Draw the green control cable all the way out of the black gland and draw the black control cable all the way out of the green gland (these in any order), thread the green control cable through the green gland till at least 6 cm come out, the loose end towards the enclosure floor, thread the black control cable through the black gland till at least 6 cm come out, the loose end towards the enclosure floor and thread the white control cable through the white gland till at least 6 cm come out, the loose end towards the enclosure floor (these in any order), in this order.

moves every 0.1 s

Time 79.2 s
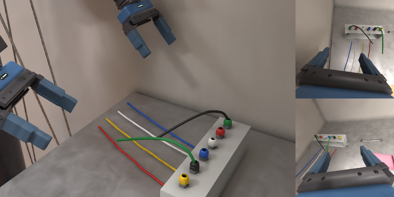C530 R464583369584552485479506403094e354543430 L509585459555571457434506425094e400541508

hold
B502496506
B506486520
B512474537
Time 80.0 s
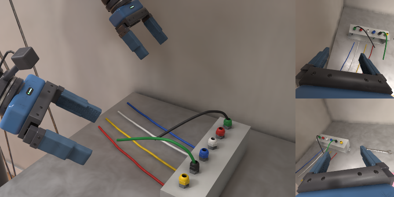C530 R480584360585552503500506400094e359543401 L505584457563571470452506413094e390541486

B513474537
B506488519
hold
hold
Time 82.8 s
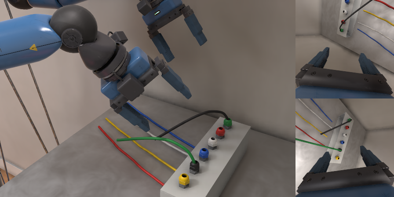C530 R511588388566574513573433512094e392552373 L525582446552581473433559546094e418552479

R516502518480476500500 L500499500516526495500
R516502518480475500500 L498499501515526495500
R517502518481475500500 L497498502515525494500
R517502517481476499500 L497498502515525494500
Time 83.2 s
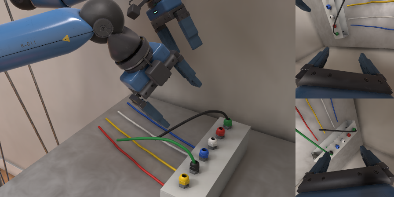C530 R519589396561578514560443557094e403553374 L524581446548583472463548579094e420552478

R517502517481476499491 L496499502515526495490
R517503517482475500500 L495499503515526495500
R517502518483474499474 L493499504514526496474
R517502518483474499500 L491499506513527496500
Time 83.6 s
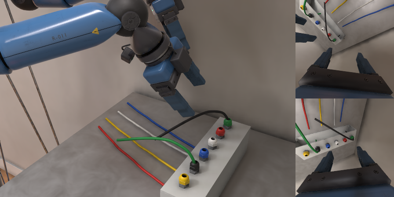C530 R526591404557581515530463588068e414551377 L522581448543586473502530595070e421552478

R516502518483474499476 L490498507513527495473
R516502517483474499500 L488499507513527495500
R516502517483474499483 L488499507512527496483
R516501516485476499500 L490499506511524496500
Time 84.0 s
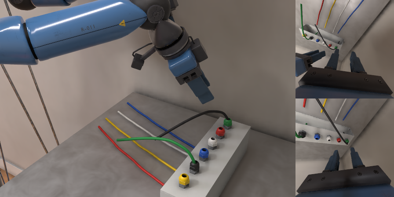C530 R533592412553584515492487599037e425549381 L517580451538588472542510590037e419552478

R513501513487480499495 L492499505510520496495
R509501510491485499500 L494499504507515497500
R505500506494491499500 L496499503504509499500
R503499502 L497500501502504500500
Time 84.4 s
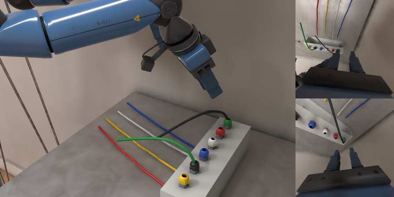C530 R537592416551585514472500596032e431546383 L515580452535590474559501581032e418552478

R501500500500499500500
hold
R499500500500500500500 L500500500500500500500
hold
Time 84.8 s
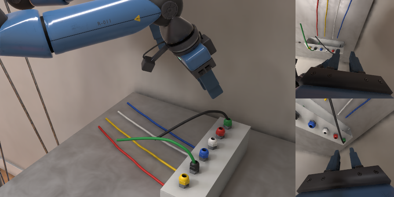C530 R537592416551585515472500596032e431546383 L514580452535590474559500580032e418552478

R500500500
R503503500
R505508501500499500500
R509515501
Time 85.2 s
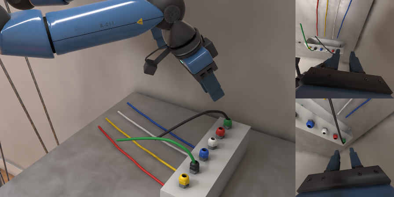C530 R539595416551585515471500596032e432546384 L514580452535590474559500581032e418552478

R513521502500498500500
R515523503500498500500
R514522503500498500500
R511517502
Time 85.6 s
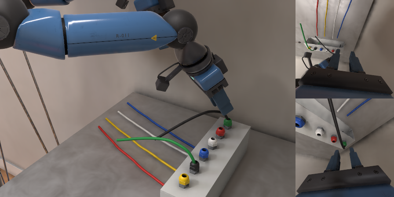C530 R545605417550585516469500595032e439542385 L514580452535590474559500581032e418552478

R508512502
R504507502
R501504501
R501502500
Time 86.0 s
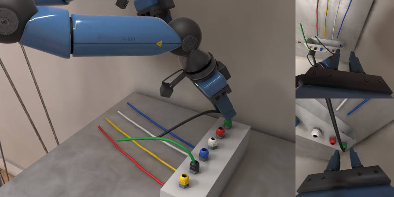C530 R547608418550585516468500595032e443540386 L514580452535590474559500581032e418552478

hold
hold
R500499500500500500468
hold
R499500500 L500499500
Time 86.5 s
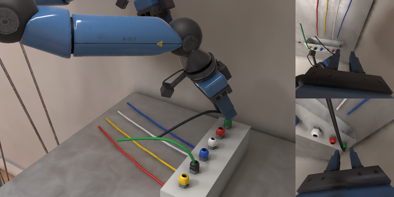C530 R547608418550585516468500595025e443540386 L514580452535590474559500581032e418552478

hold
hold
hold
R500499500
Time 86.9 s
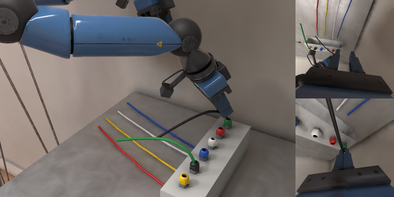C530 R547608418550585516468500595005e443540386 L514580452535590474559500581032e418552478

R500495500
R500490500
R500481500
R500474500
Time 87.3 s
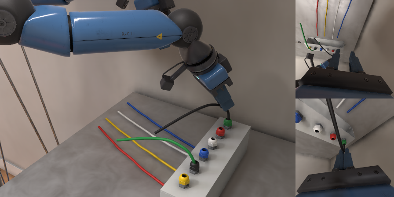C530 R547602418550585517468500595005e442541386 L514580452535590474559500581032e418552478

R500467500
R500463500 L500500499
R500461500 L500501495
R500462499 L500502490
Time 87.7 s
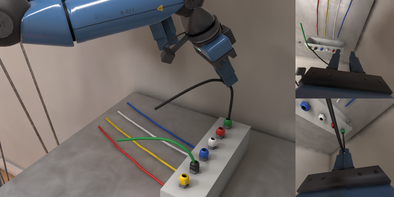C530 R547586418550585517468500595005e441541386 L514580451535590474559500581032e418552478

R497466495500501501500 L500504481500500499500
R492472489500502501500 L500507472
R485481481500504501500 L500509463
R480488473500506501500 L501509458499499499500
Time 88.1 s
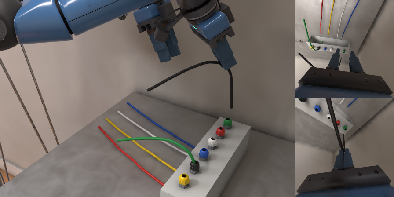C530 R542575411550585514473500596005e439543384 L515584437536590474559500581032e421552480

R475494467500507502500 L500509456
R473497464500508502500 L500510456499499499500
R472499463499509502500 L500510456
R472499463499509502500 L500510457499500499500
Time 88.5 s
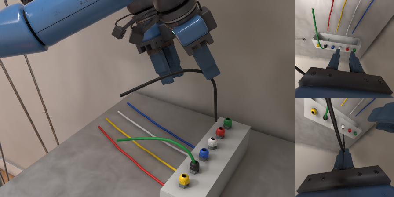C530 R530573395549587508485500599005e428548379 L515588418538589474558499582032e428553478

R472499464500508502500 L501510457499499499500
R471499463500508502500 L501509457499499499500
R471499463499508502500 L500509456499500499500
R472499463499509502500 L500509457499500499500
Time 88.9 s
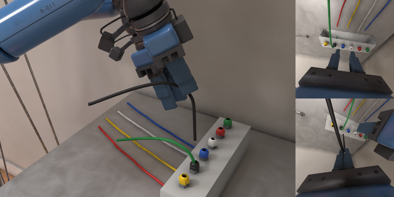C530 R518573379547588502497500600005e417551375 L516593398540588473557499582032e436552472

R472499463500509502500 L500508462
R472499464500508502500 L500507469499500499500
R475499468499507502500 L500505478
R479499474499506502500 L500502487
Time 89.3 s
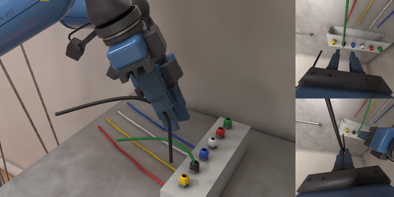C530 R506572364545589496509500600005e408552373 L516596386541587473557499582032e441551464

R485499481499505501500 L500501495
R491500489
R496500495500501501500
hold
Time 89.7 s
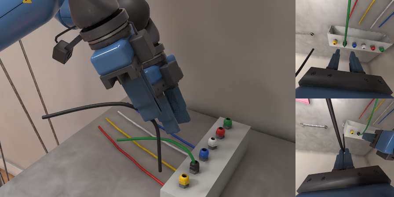C530 R503572359544590494513500599005e405552373 L516596385541587473557499582032e442551463

L500500500500499500500
hold
hold
L502504498500499500500
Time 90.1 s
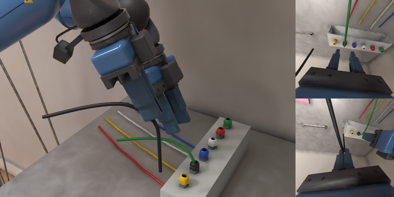C530 R503572359544590494513500599005e405552372 L516596385541587473556499583032e442551463

L506509496500498500500
L510516493500496500500
L512521491500495500500
L511520491499496500500
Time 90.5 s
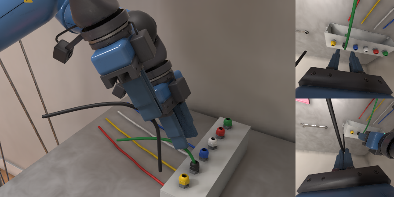C530 R503572359544590494513500599005e405552372 L520604382542587476551499586032e445550459

L509516493499497500500
L506511496
L503506499
hold
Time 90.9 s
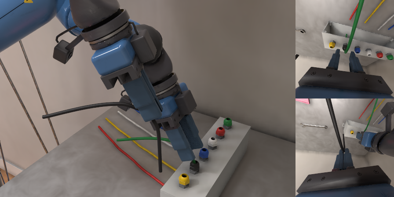C530 R503572359544590494513500599005e405552372 L523609380543587476549500587032e447549456

hold
L500499500500500500468
hold
hold
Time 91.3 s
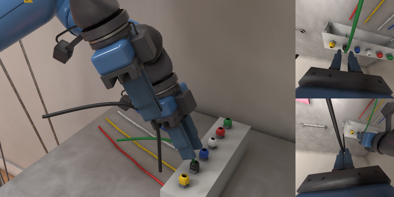C530 R503572359544590494513500599005e405552372 L523608380543587476549500587016e447549456

hold
hold
hold
hold
L499495500
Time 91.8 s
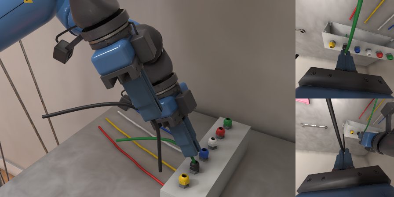C530 R503572359544590494513500599005e405552372 L523608380543587476549500587005e447549456

L499489500
L500479500
L500470500
L500463500
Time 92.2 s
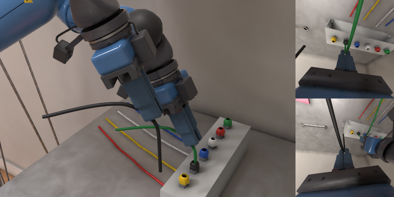C530 R503572359544590494513500599005e405552372 L523600380543587476549500587005e447549457

L500460500
L501461499
L501467499
L500477500
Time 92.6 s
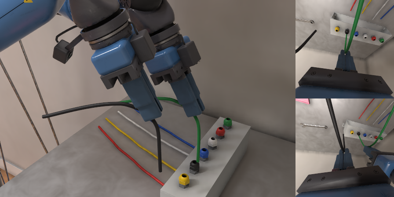C530 R503572359544590494513500599005e405552372 L523583380543587476549500587005e448549455

L500486500
L500493500
hold
hold
hold
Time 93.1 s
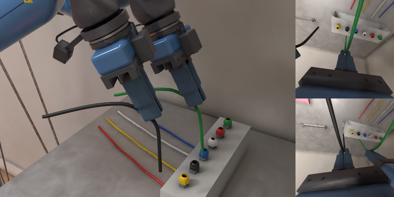C530 R503572359544590494513500599005e405552372 L523579380543587476549500587005e449548454

R502501503 L503500504501502500500
R506503507500498500500 L506500511501504500500
R512505513500496500500 L512500520501507501500
R517506519500495500500 L518500528501511502500
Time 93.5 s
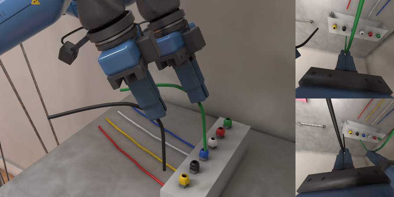C530 R505574362544590496510500599005e407552373 L526579385541588474554499584005e449549457

R522508524500494499500 L522501536502513502500
R524511527500493499500 L524501540502514502500
R523511527500493500500 L525500541502515502500
R520511523501494500500 L525500540502515502500
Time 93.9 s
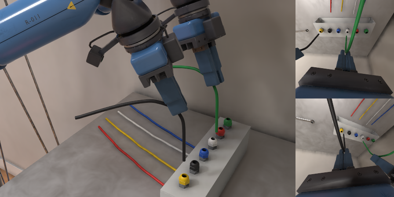C530 R515578373544590499500501600005e414551373 L536580402532590469571499570005e453549462

R516510517501495500500 L524502537502514502500
R511509512 L521503534502512502500
R506506507500499500500 L517504528502509501500
R502503503 L512505521501506500500
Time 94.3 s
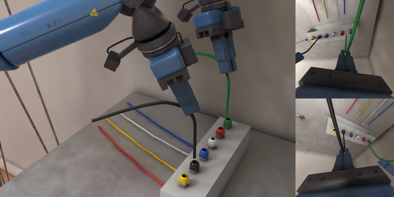C530 R521582379544590502496500600005e418551374 L545581417523591466583500556005e459547465

R500501501 L507505513
L503504506501500500500
hold
hold
